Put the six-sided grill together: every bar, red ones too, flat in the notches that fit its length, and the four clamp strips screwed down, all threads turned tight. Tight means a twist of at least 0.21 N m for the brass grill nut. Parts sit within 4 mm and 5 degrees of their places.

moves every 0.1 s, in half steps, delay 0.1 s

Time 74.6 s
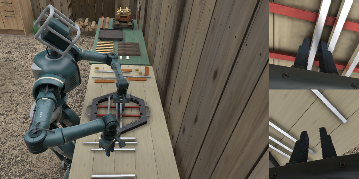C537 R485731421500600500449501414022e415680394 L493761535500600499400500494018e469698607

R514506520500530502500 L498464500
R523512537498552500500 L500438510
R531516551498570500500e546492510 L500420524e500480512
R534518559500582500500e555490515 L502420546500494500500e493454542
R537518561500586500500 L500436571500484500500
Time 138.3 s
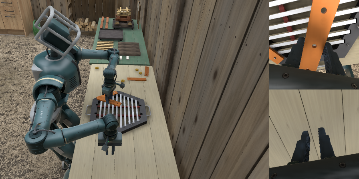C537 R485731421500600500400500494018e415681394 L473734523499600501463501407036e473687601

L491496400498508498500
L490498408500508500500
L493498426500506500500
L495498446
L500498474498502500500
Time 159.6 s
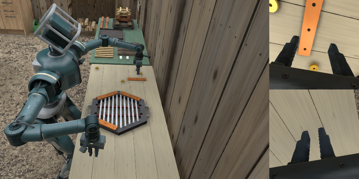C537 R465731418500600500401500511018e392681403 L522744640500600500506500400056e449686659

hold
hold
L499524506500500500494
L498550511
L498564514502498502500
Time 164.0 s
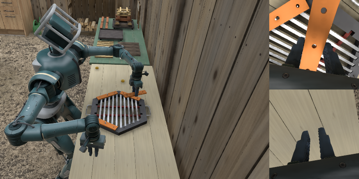C537 R465731418500600500401500511018e392681403 L516734547500600501541501409036e481685613

L494498392498488500500e510494403
L492496392500488498500
L492498392500490498500
L495498397500490498500
L495498410500490500500
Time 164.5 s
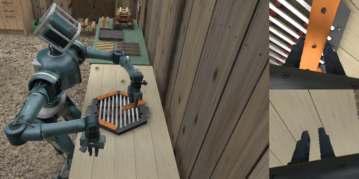C537 R465731418500600500401500511018e392680403 L514734517500600501550501413036e483684585

L496496428498492500500
L497496448498496498500
L500498474500498498500
L501498492
hold
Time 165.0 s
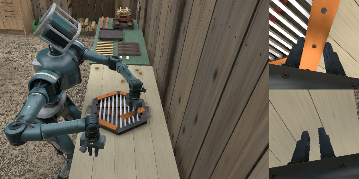C537 R465731418500600500401500511018e392680403 L513734500500600501555500417036e479683566

hold
L500520500
L500546502
L500560502
L500560502e498528500
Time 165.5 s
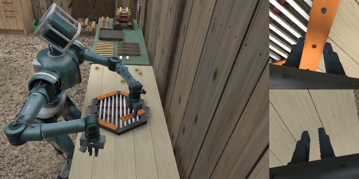C537 R465731418500600500401500511018e391680403 L513740500500600501555500417036e478686566

L498550500e498522498
L498534498e498514498
L500522500
L500514500
L500506500
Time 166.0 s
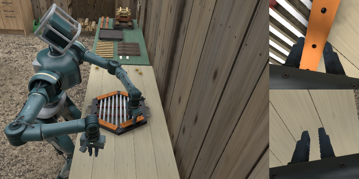C537 R465731418500600500401500511018e391681403 L513752500500600501555500417036e478692566

L500500500
hold
hold
L500510500
L500522500
L500520500
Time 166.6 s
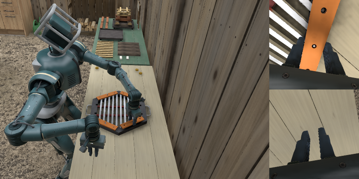C537 R465731418500600500401500511018e392681403 L513754500500600501555500417036e477693566

L500512500498500500510
L500506500500500500509
hold
L500500500500500500500
L500496502
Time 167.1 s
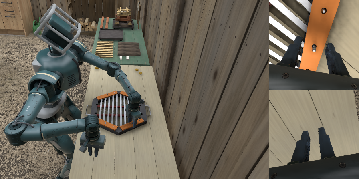C537 R465731418500600500401500511018e392681403 L513758500500600500555500417045e477695565

L498474502
L499448506
L494428525
L490422550e526458569
L487436579500498500500
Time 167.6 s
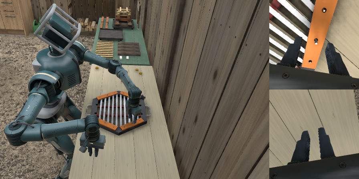C537 R465731418500600500401500511018e392681403 L512748502500600500555500417045e479691570

L484460598500496502503
L482480609500494502500
L482492611500492502500
L480500611500492502500
L480504611500492502500e484502608
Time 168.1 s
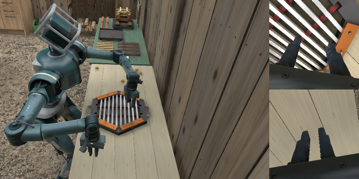C537 R465731418500600500401500511018e392681403 L508737528500600500559499419048e483687599

L482506611502492502500e476500606
L483504613502492500500e469500601
L482506611500492500500e459502602
L482506611500492502500e452498598
L482506611500492502500
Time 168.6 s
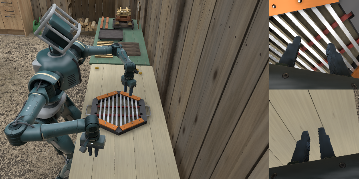C537 R465731418500600500401500511018e392681403 L503738558501600500565499424048e476687629

L482504609500494502500
L482504609502494500500
L482506609502492500500
L482508609500492502500
L482506609500492502500
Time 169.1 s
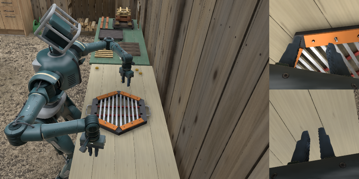C537 R465731418500600500401500511018e392681403 L498739589501600500570499429048e458687652

L482506609500492500500
L484508606500492500500
L485508600500492500500
L485506592502494500500
L489504575502496500500
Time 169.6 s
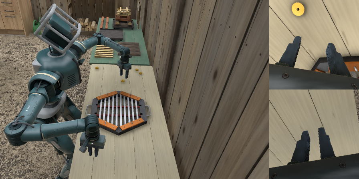C537 R465731418500600500401500511018e391681403 L493741618500600499575499434048e435685666

L493504554500496500500
L497502527
L499500508
L500500500
hold
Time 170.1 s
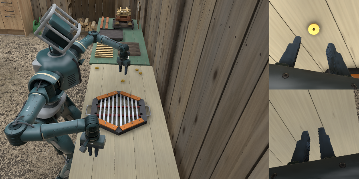C537 R465731418500600500401500511018e392681403 L491742630500600499577499436048e426683669

L500506500500500500494
L500528502
L500552502502500502500
L500568502
L502572502
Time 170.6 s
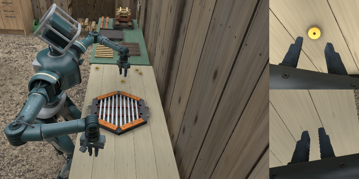C537 R465731418500600500401500511018e392681403 L491750631499600500577501436042e427684669

L502560502
L500542500
L500526498
L500518500
hold
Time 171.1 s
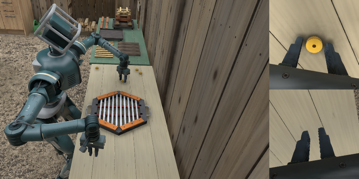C537 R465731418500600500401500511018e392681403 L491763631499600501577501436042e430687668

hold
L500500500
hold
L500500500500500500460
L500500500500500500460
L500500500500500500460
hold
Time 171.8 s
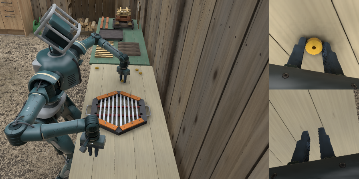C537 R465731418500600500401500511018e392681403 L491763631500600501577501436029e430687668

hold
hold
L498496500
L498474500
L500446500
L499418494
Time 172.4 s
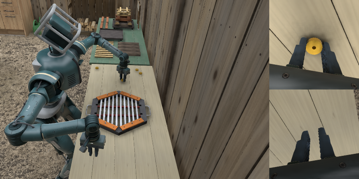C537 R465731418500600500401500511018e392681403 L491760631500600500577501436028e429687668

L497404484
L493414457e514486498
L487436427500498502500e533490492
L484462405500496502500
L482482396500496500500
